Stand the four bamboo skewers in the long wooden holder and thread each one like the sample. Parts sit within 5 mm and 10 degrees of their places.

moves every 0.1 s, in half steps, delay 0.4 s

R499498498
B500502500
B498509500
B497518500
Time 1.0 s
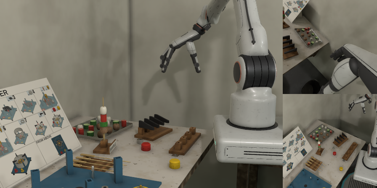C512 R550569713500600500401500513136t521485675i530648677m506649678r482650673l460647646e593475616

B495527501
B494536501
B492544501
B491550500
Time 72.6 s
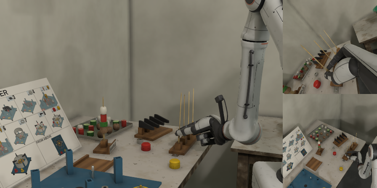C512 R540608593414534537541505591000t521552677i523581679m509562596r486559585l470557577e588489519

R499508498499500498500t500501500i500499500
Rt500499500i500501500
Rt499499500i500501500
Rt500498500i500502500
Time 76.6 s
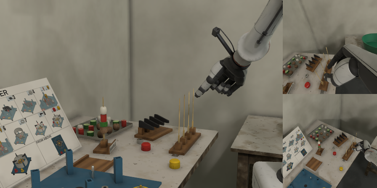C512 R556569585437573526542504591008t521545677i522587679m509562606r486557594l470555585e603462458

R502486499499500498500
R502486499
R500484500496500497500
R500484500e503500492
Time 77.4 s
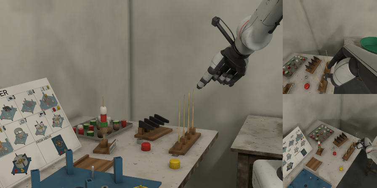C512 R557562585439576525541503591008t521545677i522587679m509562606r486557594l470555585e604461453

hold
hold
hold
hold
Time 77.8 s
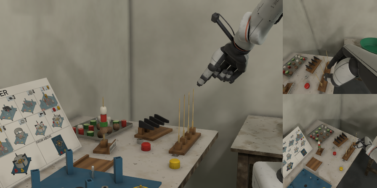C512 R557559585440576524541503591008t522545677i522587679m509562606r486557594l470555585e605462450

hold
hold
R500502500
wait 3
Rt500498500i500504500m500500501
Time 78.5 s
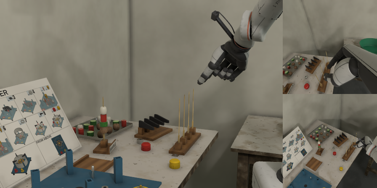C512 R558559585441577524541503591008t522545677i522587679m509562606r486557594l470555585e605462449

Rt499484503i500520503m499501517
Rt499462503i504540503m497523551
Rt500452500i509551499m498562566
Rt501456496i507536497m499574552
Rt501473495i508522495m503558520
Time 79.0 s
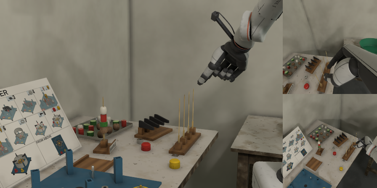C512 R558559585441577524541503591010t521544677i522589679m509562607r486557594l470555585e605462450

Rm503533503
Rm502516499
hold
hold
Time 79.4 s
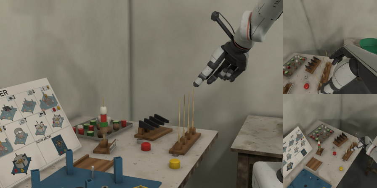C512 R558559585441577524541503591121t521492677i530642679m507626678r486557594l470555585e605462450

hold
hold
hold
hold
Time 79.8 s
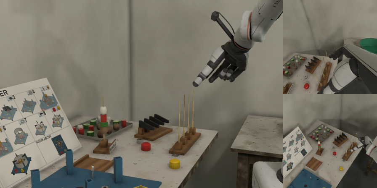C512 R558559585441577524541503591136t521485675i533643679m509649678r486557594l470555585e605462449

B500497500
B502490500
R500500500 B503480500
B505470500
B506461499
B507454499
B508447499
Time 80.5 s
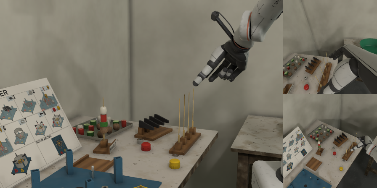C512 R558559587441577525542503591136t521485675i533643679m509649678r486557594l470555585e605462451

B509441500
B510438500
B510434499
B510431499
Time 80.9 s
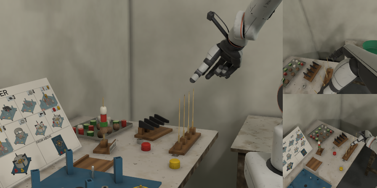C512 R557559605441577525542503591136t521485675i533643679m509649678r486557594l470555585e604462467

B511431499
B511432499
B510435499
B509438500
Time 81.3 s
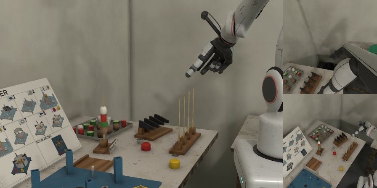C512 R557559633441577525542503591136t521485675i533643679m509649678r486557594l470555585e603462494

B509442500
B508449499
B507458499
B505465500
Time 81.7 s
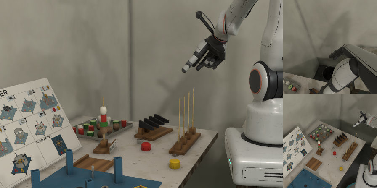C512 R556559663441577524542503591136t521485675i533643679m509649678r486557594l470555585e602462523

B504474500
B503483500
hold
hold
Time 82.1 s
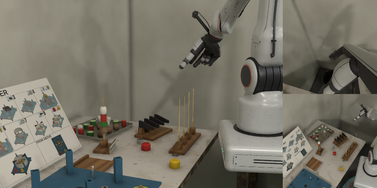C512 R555559684441577524542504591136t521485675i533643679m509649678r486557594l470555585e602462546

hold
hold
hold
hold
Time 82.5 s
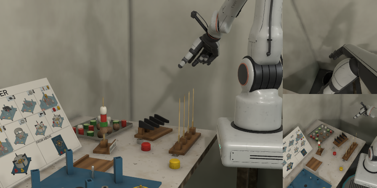C512 R555559690441577524542504591136t521485675i533643679m509649678r486557594l470555585e601462554

hold
hold
hold
hold
hold
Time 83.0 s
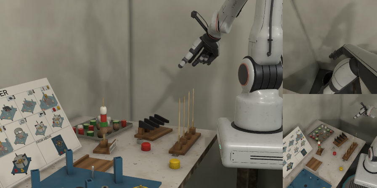C512 R555559690441577525542503591136t521485675i533643679m509649678r486557594l470555585e601462554

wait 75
R476498492501492497500t500509501i500499499m500495500
R448498486502484495500t500515501i500493499m500489500
R422500479502476495500t500515501i500493499m500488500
R406500473504470494500t500512500m500488500
R398496471503468492500t500512500i501494499m500488500
R393494469503466492500t500513500i501489500m500488500
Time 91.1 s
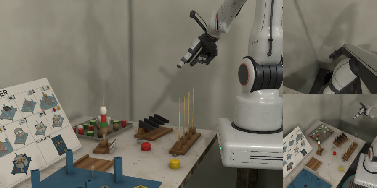C512 R552559689441578523539502592132t522490676i533640680m509646678r486557594l470555585e601462554

R393496469503466492500t500513500i500488500m500488500
R393498469504464494500t500511500i500488500m500488500
R393504469504464494500t500509500i500488500m500488500
R395510470504464494500t500509500i500488500m500488500
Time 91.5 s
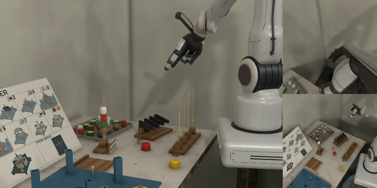C512 R532559683442581511518499598103t522507677i534632678m509630678r486557594l470555585e601462558

R398520471503464492500t500508500i500488500m500488500
R401528471503464492500t500508500i500488500m500488500
R406540473504466494500t500509500i500488500m500488500
R408550472504464494500t500509500i500488500m500488500
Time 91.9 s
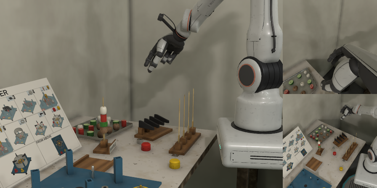C512 R510561676447585499491496600074t522521677i534616678m509615678r486557594l470555585e598462565

R416560475504466494500t500509500i500489500m500490500
R422566479504466494500t500509500i500494500m500495500
R429576480502468495500t500503500i500496500m500497500
R435580481503470496500t500504500i500499500m500499500
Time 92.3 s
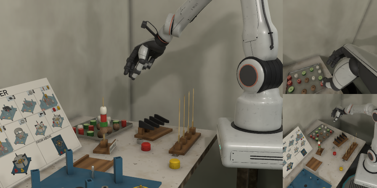C512 R490569670455589488465496594048t522531677i534601678m509600678r486557594l470555585e589464577

R440586483504470496500t500502499i500497499m500498499r500500499l500500499
R445588485504472496500t500502500i500500499m500499500r500499500l500501500
R448588486502474495500i500501500m500500501r500499500l500500501
R453582486503474496500i500501501m500501501r500500501l500500501
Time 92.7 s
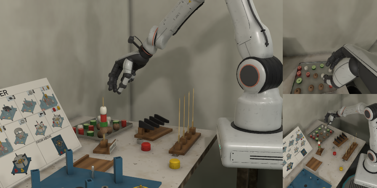C512 R474585665465591479443497582032t522539677i534592678m509592678r486557594l470555585e576470589

R461566488503478496500r500501500
R474544493502488499500
R487520497503494501500
hold
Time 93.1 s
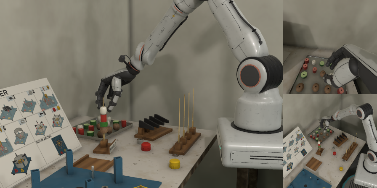C512 R462605662476594474426499567029t522541677i534592678m509591678r486556594l470556585e563480601

hold
hold
hold
hold
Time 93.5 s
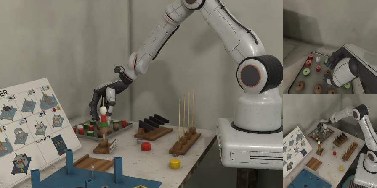C512 R458614661480594473420500560029t522541677i534591678m509592678r486557594l469555585e556488607

R504496498
hold
hold
R502496499
hold
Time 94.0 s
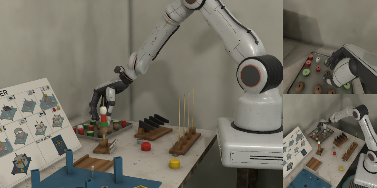C512 R458613661479594474420499560029t522541677i534591678m509592678r486557594l469555585e556488607

hold
R501510502
R502522504501502502500
R502528504
R503524501
R502520499
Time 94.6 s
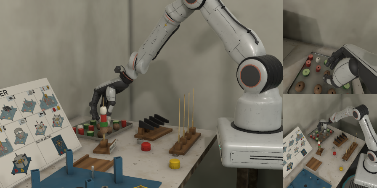C512 R458613661479594474420499560029t522541677i534591678m509592678r486557594l469555585e556487606

R502518499
R502510499
hold
hold
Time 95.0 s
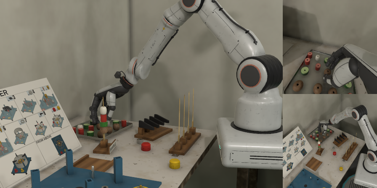C512 R458619662479594474421499561029t522541677i534591678m509592678r486557594l469555585e554490609

Rt499503500i500496500m500496500
R501498497t499505500i500494500m500494500
Rt500505500i500493500m500494500
Rt500501500i500493500m500498500
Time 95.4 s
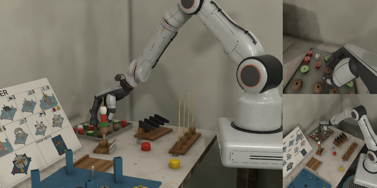C512 R458621662478594474421499561029t522541677i534591678m509592678r486557594l469555585e553492609

Rt500504499i499498499m500498499r500500499l501500499
Rt500505498r500500496l501500496
hold
Ri500498499r500500496l501500496
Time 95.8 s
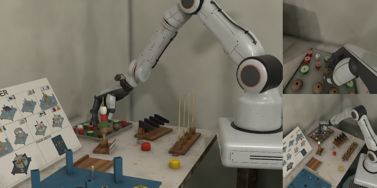C512 R458621662478594474421499561022t521543677i534587679m509587679r486557594l469555585e553492609

Rr500501496l500501497
hold
hold
R502476499
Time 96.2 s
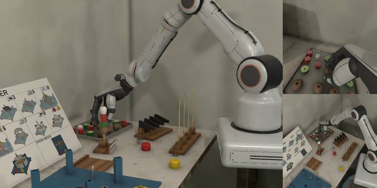C512 R458621662478594474421499561021t521544676i533587678m509587678r486557590l470556582e553492609

R502452499
R502430499
R502426499
R500418500
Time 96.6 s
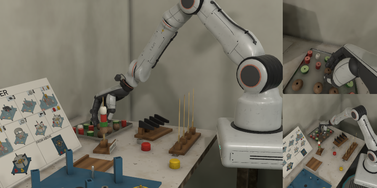C512 R458621661479594474421499561021t521545676i534586678m509587678r486558587l470557579e553492609

R502418499
R502418499
R502424499
R499436498
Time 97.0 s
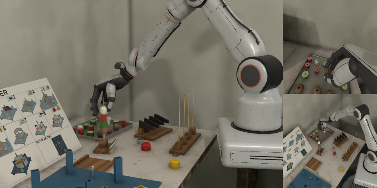C512 R458607662478594474421498561021t521545676i534586678m509587678r486558587l470557579e557486605

R501456497
R502478499
R502490499
hold
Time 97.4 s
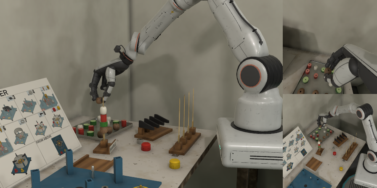C512 R458590662478594475421498561021t521545676i534586678m509587678r486558587l470557579e563479600

hold
B497502500
B488505500
B475510500
B462515500
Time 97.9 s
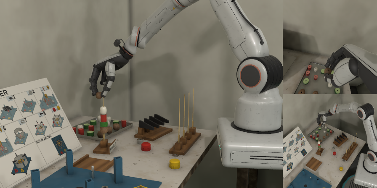C512 R458586662479594474421499561021t521545676i534586678m509587678r486558587l470557579e564478598

B453519500
B447522500
B443524500
B444523500
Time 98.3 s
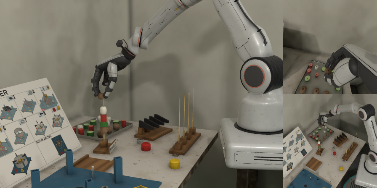C512 R462587659479594474421499561021t521545676i534586678m509587678r486558587l470557579e569478595

B448521501
B455518501
B465515500
B478510499
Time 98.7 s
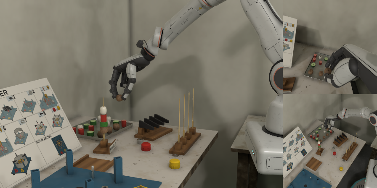C512 R484586647479594474421499561021t521545676i534586678m509587678r486558587l470557579e590478584

B490504500
hold
hold
hold
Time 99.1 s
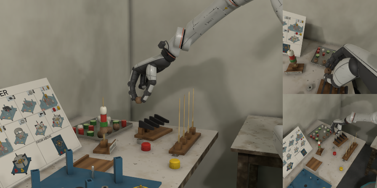C512 R502586636478594474421498561021t521545676i534586678m509587678r486558587l470557579e608478573

hold
R504472498
R503446496500502500500
R511426490498512496500
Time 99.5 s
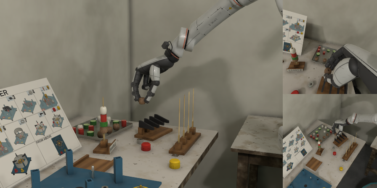C512 R504586635479594474421499561021t521545676i534586678m509587678r486558587l470557579e611478572

R521426479494524492500
R526434471494532492500
R528444470496534493500
R529452465496536493500t501503500m500498499r500501499l500500499
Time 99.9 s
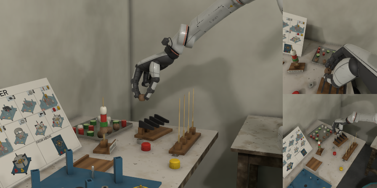C512 R504581635478594474421499561021t521545676i534586678m509587678r486558587l470557579e612476570

R531458460496536493500
R534464456499536494500
R538470454500536496500
R539476449501538497500
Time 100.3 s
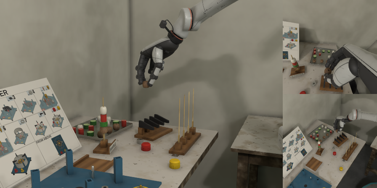C512 R509567630477594475436505577021t521545676i534586678m509587678r486558587l470557579e620469559

R540484446502536499500
R541490439504536498500
R544496436505536497500
R544504436507536496500
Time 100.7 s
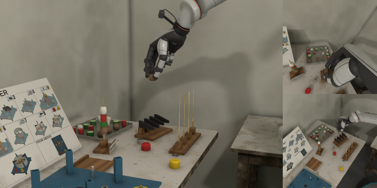C512 R516560621473594481460507592021t522545677i534586678m509587678r486559586l469557578e629464548

R542512441508536498500
R538518445506536499500
R534522452504536500500
R531528455504536500500
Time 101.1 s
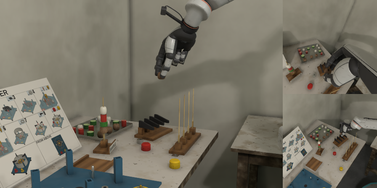C512 R524557610469595492487504599021t522545677i534586678m509587678r486559586l469557578e640462539

R529534456503534501500
R524538463503530501500
R519538475502522499500
R512524487502512499500
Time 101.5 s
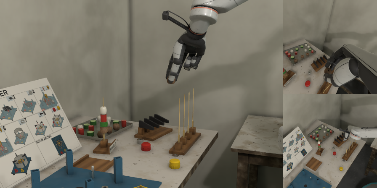C512 R532560599467594506515499599021t522545677i534586678m509587678r486559586l469557578e645462536

hold
hold
hold
hold
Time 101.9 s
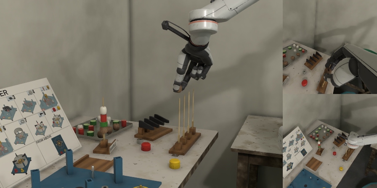C512 R537567592468593517536496593021t522545677i534586678m509587678r486559586l469557578e640462537

hold
R500502500
R501502502
hold
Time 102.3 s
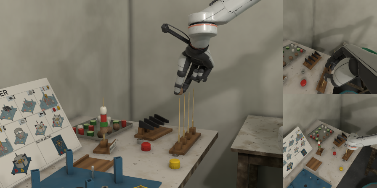C512 R538568592469593517538495592021t522545677i534586678m509587678r486559586l469557578e639462537

hold
R502500499
hold
R503504501
R506512504
R507516505t499504499
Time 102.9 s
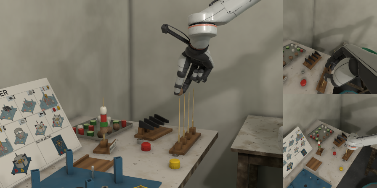C512 R538568592469593517538495593021t522545677i534586678m509587678r486559586l469557578e639462537

R504516504
R503512501
hold
hold
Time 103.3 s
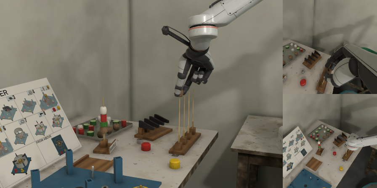C512 R538570592469593517538495593021t522545677i534586678m509587678r486559586l469557578e639462537

hold
hold
hold
R501498502
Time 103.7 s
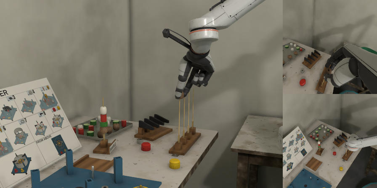C512 R539572592469593517538495593020t521545677i534586678m509587678r486559586l469557578e638462537

R501496502
hold
hold
hold
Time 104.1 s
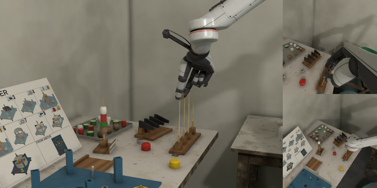C512 R539572593469593517538495593020t521545677i534586678m509587678r486559586l469557578e638462537

hold
hold
R501504502
R501522502
